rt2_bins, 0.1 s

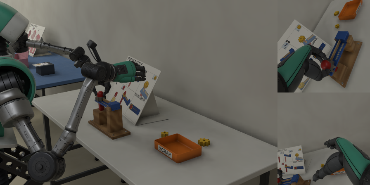R 477 -225 1130, 34 79 -51, 94 -25 24, 96, tips 15 -12 123, 21 106 124, 4 106 125, -13 107 122, -28 104 102. L 511 203 929, 0 1 -100, -90 44 0, 24, tips 14 -27 124, 24 -66 125, 6 -66 125, -10 -42 56, -22 -42 51. Base. Camera -16 -1459 1484, 38 87 -31, 91 -41 -2

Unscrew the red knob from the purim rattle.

0 128 128 128 128 128 128 0 128 128 128 128 128 128 128 128 128 128 128 128 128 128 128 128 127 128 129 129 165 229 128 128 128 128 128 128 128 128 128 128 128 128 128 128 128 128 128 128
